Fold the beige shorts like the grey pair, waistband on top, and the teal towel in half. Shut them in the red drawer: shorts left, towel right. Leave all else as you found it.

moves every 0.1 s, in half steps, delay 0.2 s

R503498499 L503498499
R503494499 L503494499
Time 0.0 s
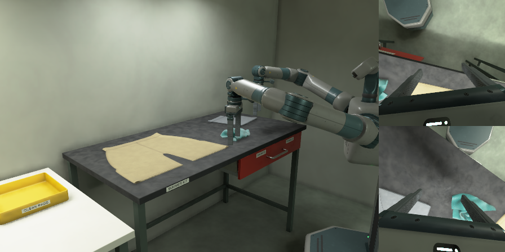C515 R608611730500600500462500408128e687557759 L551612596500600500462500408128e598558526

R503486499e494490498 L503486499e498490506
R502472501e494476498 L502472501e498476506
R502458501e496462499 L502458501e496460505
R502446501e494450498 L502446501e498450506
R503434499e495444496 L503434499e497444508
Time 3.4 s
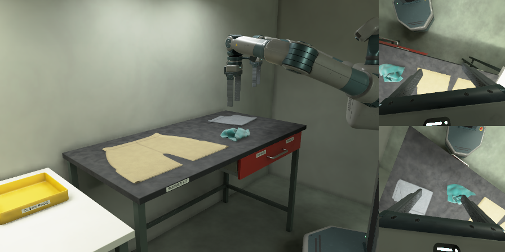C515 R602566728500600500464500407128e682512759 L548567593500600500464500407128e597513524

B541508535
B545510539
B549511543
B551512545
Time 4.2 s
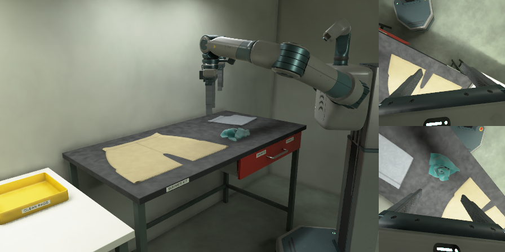C515 R540566700500600500486500401128e615512748 L518568556500600500486500401128e582513501

B549511542
B545510540
B540508536
B535507531
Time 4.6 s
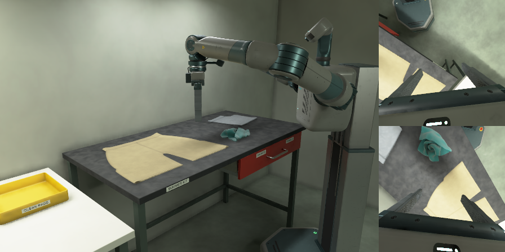C515 R508566677500600500499500400128e576512735 L505568532500600500499500400128e576513486

B529506525
B522505519
B515503513
B507501507
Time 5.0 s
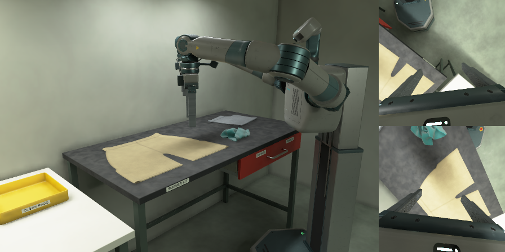C515 R490566660500600500507500400128e550512723 L499568515500600500507500400128e573513474

hold
hold
hold
hold
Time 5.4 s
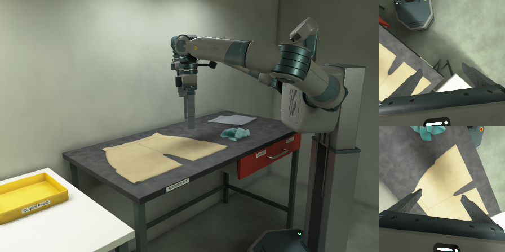C515 R486566657500600500509500400128e543512719 L498567511500600500509500400128e573513471

hold
hold
hold
hold
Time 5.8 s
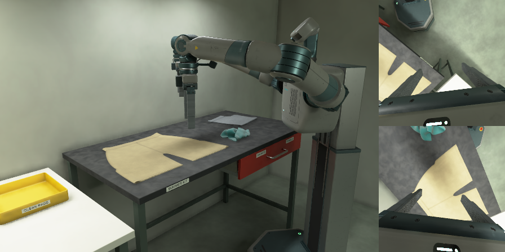C515 R486566657500600500509500400128e543512719 L498568512500600500509500400128e573513472

hold
hold
hold
B501500500
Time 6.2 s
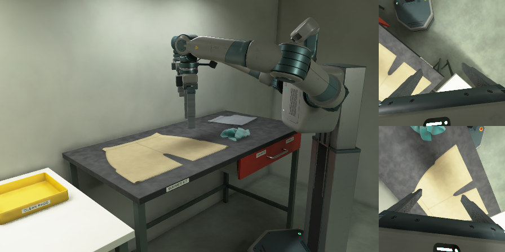C515 R486566657500600500509500400128e543512719 L498567512500600500509500400128e573513471

B507500500
B518499500
B529498500
B538497500
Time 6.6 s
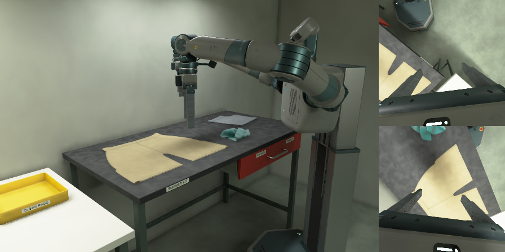C515 R485565657500600500509500400128e542512719 L497567512500600500509500400128e572513471

B544497500
B548497500
B547497499
B543497499
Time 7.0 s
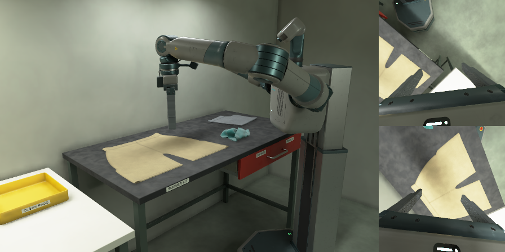C515 R467566656500600500509500400128e527513718 L479568511501600500509500400128e556513471

B536498500
B528498500
B518499500
hold
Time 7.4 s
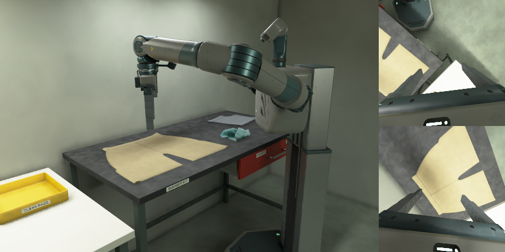C515 R452566656500600500509500400128e509512719 L464568511501600500509500400128e538513471

hold
hold
hold
hold
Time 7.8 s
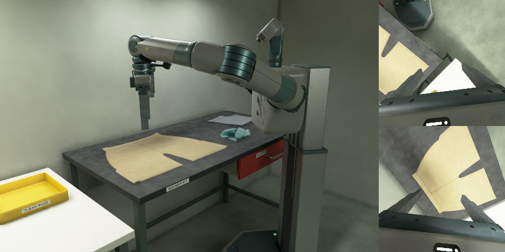C515 R448566656500600500509500400128e505512719 L460567511500600500509500400128e534513470

L497502503
R501504509500502500500 L507504517500502500500
R507506517500506500495 L518506534500506500496
R506512525500510500500 L524512551500508500500
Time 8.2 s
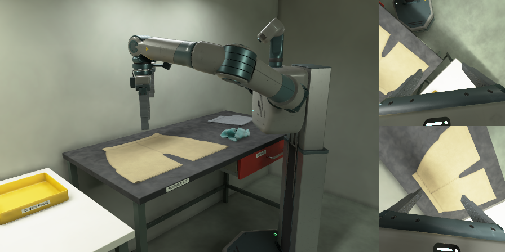C515 R447566656500600500509500400128e505512718 L459568511501600500509500400128e534513471

R504516529500510500495 L525518562500510500497
R500522530500512500500 L524522568500510500500
R499524532500512500497 L526524571500510500497
R501526534500514500500 L530524577500510500500e481498519
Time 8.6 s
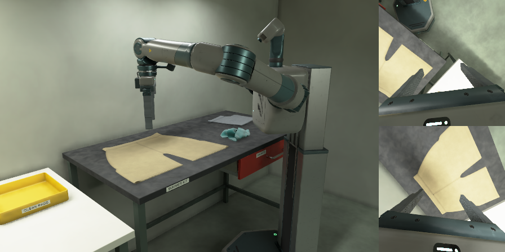C515 R448568660500600500504500400120e505514721 L463570519500600500504500400121e533513471

R504526536500514500496 L533526580502512501497e480498520
R504526537500514500500 L537528586502514501500e476498525
R503530539500516500496 L539530588502514501496
R501532539500516500500 L539532593500514500500
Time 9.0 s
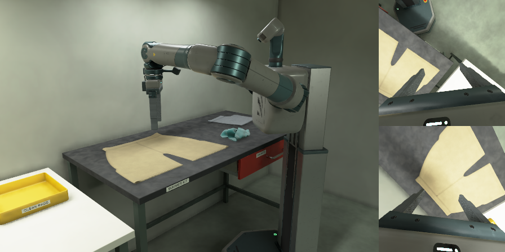C515 R448573665501600500496500400113e507516725 L467575532500600500498500400115e530513474

R500534540500518500495 L541534593500514500496
R502536541499518502500 L543536598501516498500
R502538541499518502496 L549536600501516498496e458504547
R504540542500520500500 L552538604503516499500e458500553
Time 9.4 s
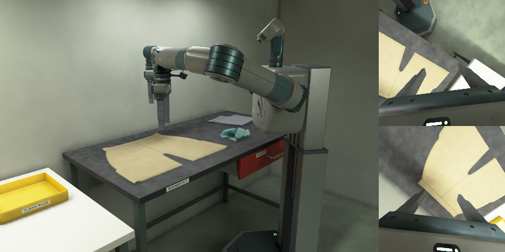C515 R448578671501600500488500401104e509520729 L472579545500600499491499400107e526513478

R502540541500520500495 L554540604502516501495
R502542541502520501500 L554542604502518501500
R503544539502520501495e510518519 L556542605500518500496
R503546539500520500500 L560542604500518500500
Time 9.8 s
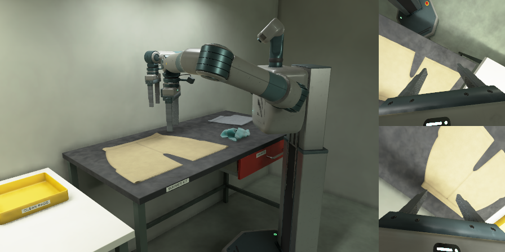C515 R448585679500600500475500403095e512523734 L481587564500600500481500402098e519513486

R503546539500520500495 L562542605503518499495
R504546537500520500500 L567544605503518499500
R504546536500522500495 L567542605503520499496e455510590
R503548533500522500500 L569542605502520501500
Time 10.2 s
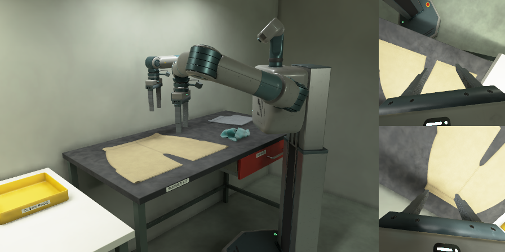C515 R448593686500600500464500407085e514527738 L491594581500600499471499404089e511513498

R504548536500522500495 L571542604500520500496
R503548533500520500500 L572540607502520501500
R504548531502520501495 L575538605502522501496
R504548529502520501500 L577536606503522499500
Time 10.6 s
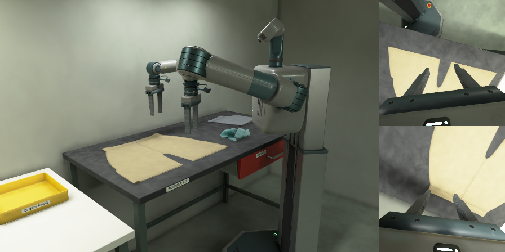C515 R448602692501600500453500412075e517531741 L502602599500600499460499408081e504514515

R503546527501520503500 L576536603501522498496
R504546525500518500500 L574536601501520498500e483518626
R504548525500514500496 L573536598502520501496
R504546525500512500500 L571536593502518501500
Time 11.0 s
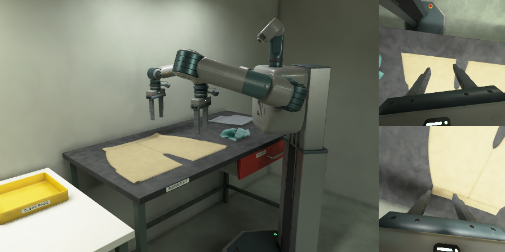C515 R448610697500600500443500418070e518535744 L514608617500600499449500414073e499517534

R505546523500510500500e504516506 L569538586502518501497
R504544518499510502500 L565538579503518499500
R505544517500510500496 L561538573502518501497
R503542514500510500500 L556538564500518500500
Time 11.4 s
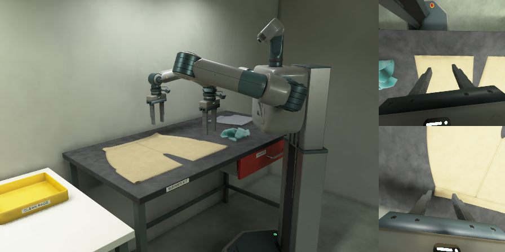C515 R448617701501600500438500421066e520538746 L524614631500600499441500419066e498520555

R503540514502510501500 L554540557500516500497
R503538514501508503500 L548542549500514500500
R504536512499508502500 L544542543502512501500
R505534510500506500500 L540544536502510501500
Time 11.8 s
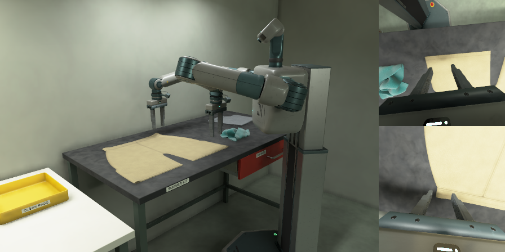C515 R449626704501600500433500426062e520541747 L534621644500600499432499426060e499525571

R503530510500506500496 L535546532
R504528508500506500500 L529550525
R502526507500506500500 L524548521
R502516505 L519534513
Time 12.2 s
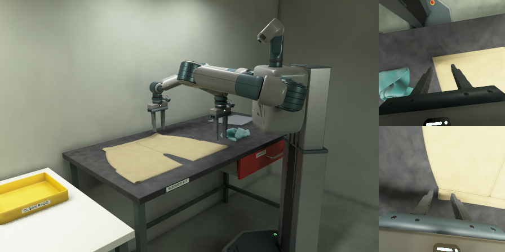C515 R449632706500600500430500428058e521544747 L541629650500600500429500430060e501530581

hold
hold
R503498497
hold
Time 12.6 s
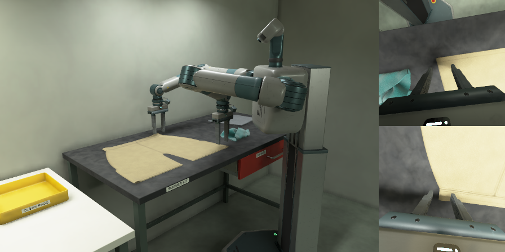C515 R449635707501600500429500430058e521545747 L543635652500600500429500430060e502535586

hold
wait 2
R505494498
R506494496 L503496497
hold
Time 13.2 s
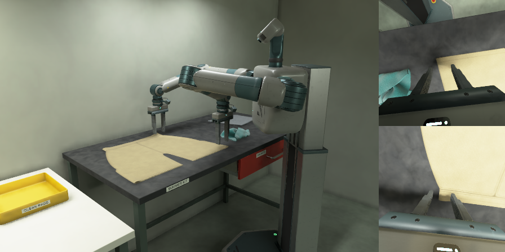C515 R449635707501600500429500430058e521546747 L543635652500600500429500430060e502535586

hold
hold
R501502498 L503504499
R501506498 L503508499e496522499
R501512498 L503514497e492536493
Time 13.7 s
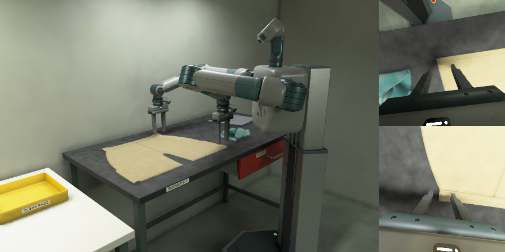C515 R449635707501600500429500430058e521545748 L543634652500600500429500430060e502535586

R501516498 L503516497e493544495
R499518497 L503518497
R499518497 L503518497
R499514497 L503518497e498528499
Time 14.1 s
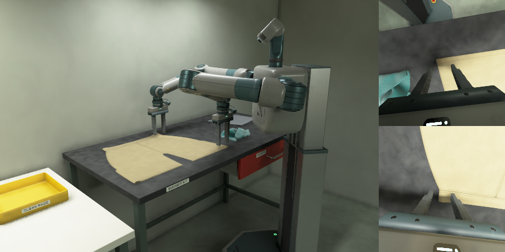C515 R449637707501600500429500430058e521546747 L544637652500600500428500430060e501539585

R501512498e490502492 L503514497e497532497
Re492498493 L503510497e497528497
hold
hold
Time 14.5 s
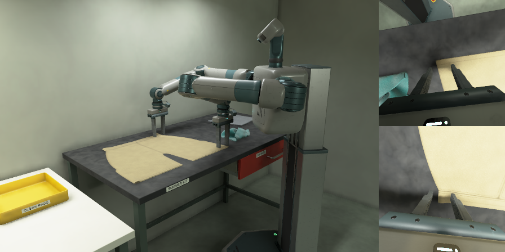C515 R449640707501600500429500430057e520548747 L544640652500600500428500430060e500544585

hold
R503504499 L503504499
R503506499 L503506499
hold
hold
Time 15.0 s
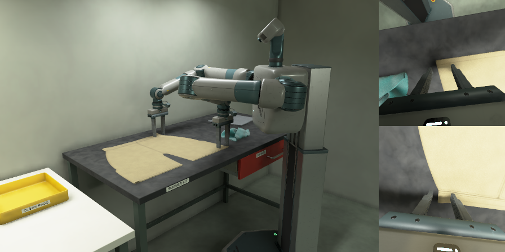C515 R449640707500600499429500430057e520547746 L544640652500600500428499430060e500545585

R499506497499500502495 L499506496500500500494e499514497
R498506495497500503490 L498504495497500501489e500520500
R498506495 L496504492e498522495
R499504496500500500494 L496504492497500501494
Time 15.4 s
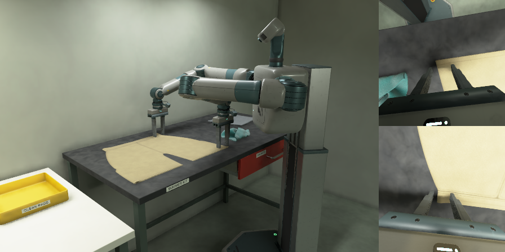C515 R448640706499600499429498430047e520547747 L544640652499600499428498430050e500546585

R496504494 L494504492500500500500
R496504492503500499495 L494504492500500500494
R496504492 L495504490
R498504493500502500494 L496504492501500498494
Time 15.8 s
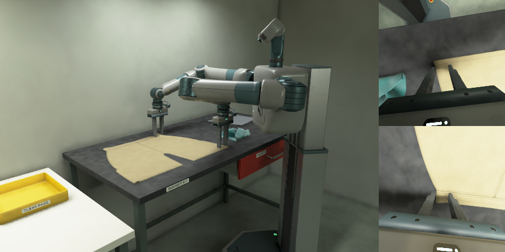C515 R447640706498600498429497430036e520547747 L543640651498600498429497430037e500547585

R496504494 L495504490
R496504494500500500495 L496504492501500498494
R496504492 L495504490
R496506492501500498495 L494504492500500500495
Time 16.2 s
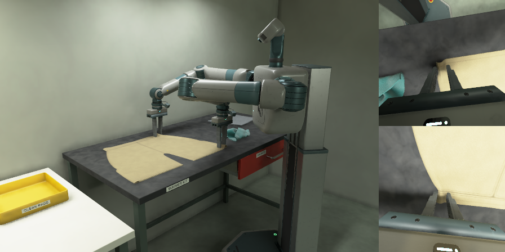C515 R447640705498600497429497430025e519547746 L542640650498600498429497430025e500547583

R496506492 L495504490
R496506492501500498494 L494506492500500500494
R496506492 L495506490
R496506494502500501493 L495506490501500498493
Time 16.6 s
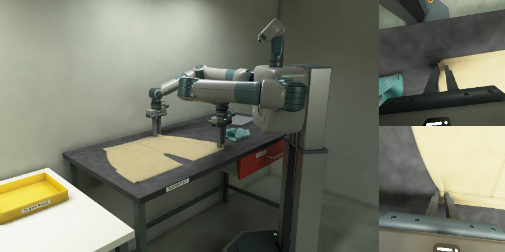C515 R446640704498600497429497430014e518547745 L541640649498600498429497430014e499547582

R494504494503500499493 L493504489503500497493
R494504492506500496495 L493504489
R496504492504500495495 L494504492503500497500
R498506495503500497495
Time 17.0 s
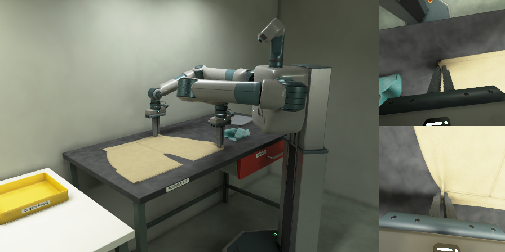C515 R445640703499600498429498430009e517547744 L540640648499600499429498430007e498547580

hold
hold
hold
R501500498 L499490496
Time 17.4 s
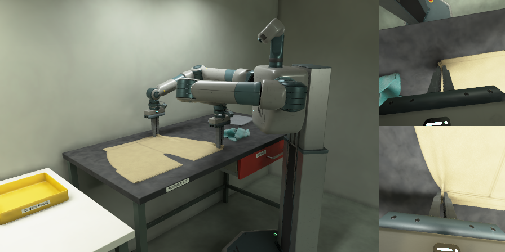C515 R444640702501600500429500430009e515547742 L539640647500600500429500430007e498548578

R501494498 L498476493
R499488497 L496460492
R499482496 L496448492
R499476496 L493440489501500498500
R500472494 L490434488
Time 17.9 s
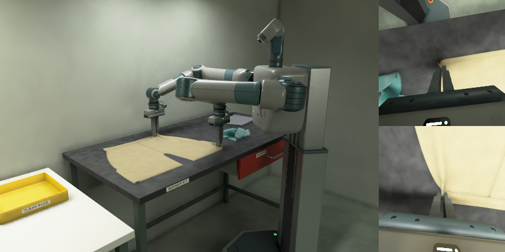C515 R444639702501600500429500430009e515547742 L538637647500600500429500430006e497546576

R498468493 L486428485503500497500
R496468492503500499500 L485424482
R496466492 L481420481503500497500
R496466492503500497500 L480418478503500497500
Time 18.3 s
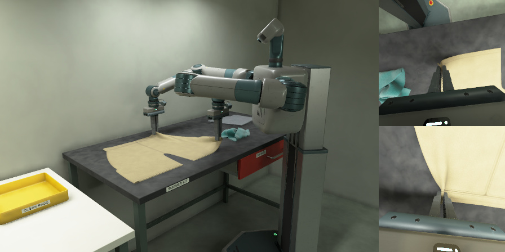C515 R443636702500600500429500430009e515545742 L537628645501600500429501430006e497540572

R496464492503500497500 L475418474503500497500
R495464490503500497500 L474420472503500497500
R495464490505500498500 L471422468504500495500e499462438
R495464490506500496500 L467424467504500495500
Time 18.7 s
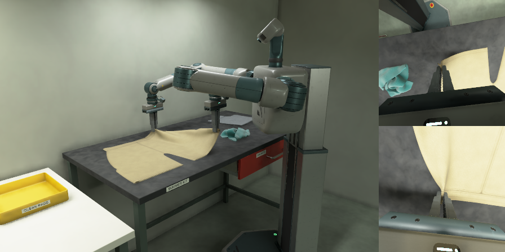C515 R442630700502600501429502430009e514543741 L533614642503600503429504430006e496533564

R493464489506500496500 L464428464504500495500
R492466487506500496500 L462432463504500495500
R492468487506500496500 L461436461504500495500
R492470487506500496500 L461440461
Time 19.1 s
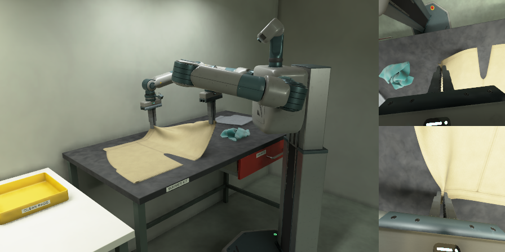C515 R441624699504600504429506430009e511540738 L527601637505600505429507430006e496526554

R492472487504500495500 L461444461503500497500
R492474487504500495500 L461448461503500497500
R492476487504500495500 L463454461503500497500
R492478487 L465460462503500497500
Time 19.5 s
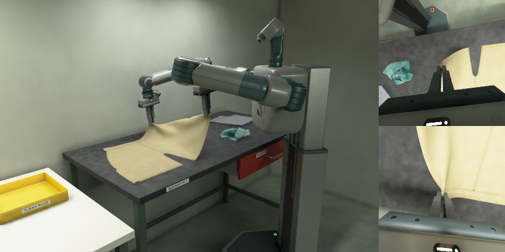C515 R439620697507600507429510430009e508538734 L520591631508599507429510430006e497523543

R494480487505500498500 L468466465
R495484490 L472470471
R498488493 L483480481501500498500
L493488489
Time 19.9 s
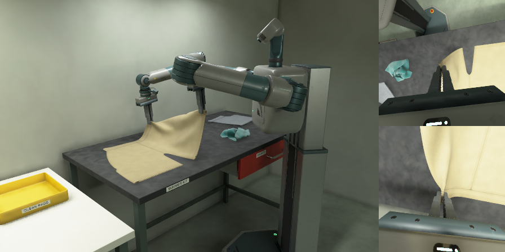C515 R438617695509599508429512430009e506537730 L514585625509599509429513431006e497522534

hold
hold
hold
hold
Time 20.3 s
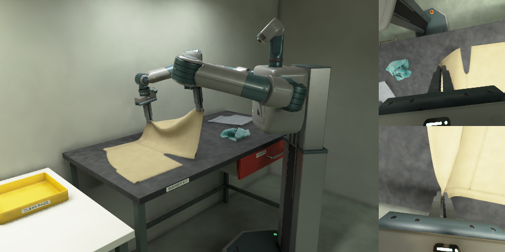C515 R437615694510599510429514430009e505536729 L511582623510599510429514431006e498522532

R503498497501500498500
hold
L503498497
hold
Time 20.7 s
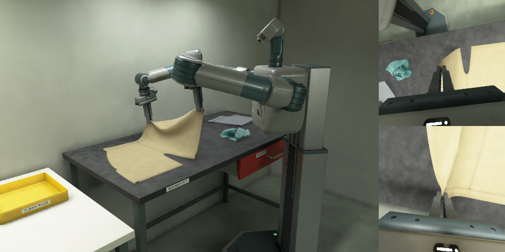C515 R437615694510599510429514430009e505536729 L511582622510599510429514431006e498522532

hold
hold
hold
hold
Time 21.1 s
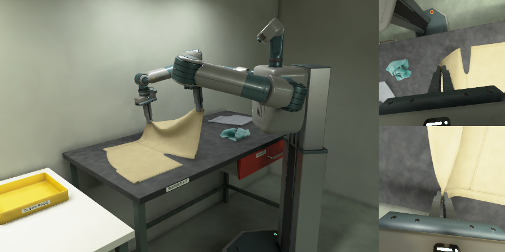C515 R437615694511599510430514430009e504536729 L511582622510599510429514431006e498522532

hold
hold
B504504500
B513511500
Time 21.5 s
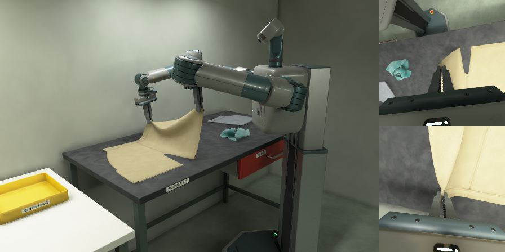C515 R437615694511599510430514430009e504536729 L511582622510599510429514431006e498522532

B525520500
B535528500
R494500492 B542535500
L499500496500500500495 B546539500
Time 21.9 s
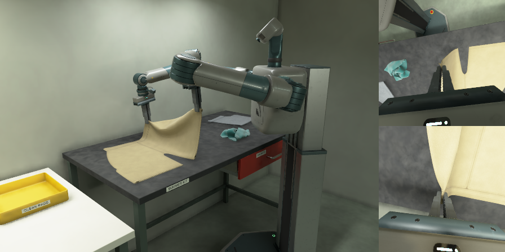C515 R433615691510599509429514430009e500536724 L508581619510599509429513431006e493522527

B548540500
B548539500
B545536500
B539532500
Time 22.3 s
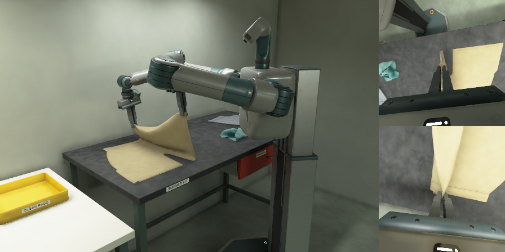C515 R415615672511599510430515430009e482536706 L489582600510599510429514431004e476522510

B531526500
B521518500
R506494502499500502500 B510508500
R507496505
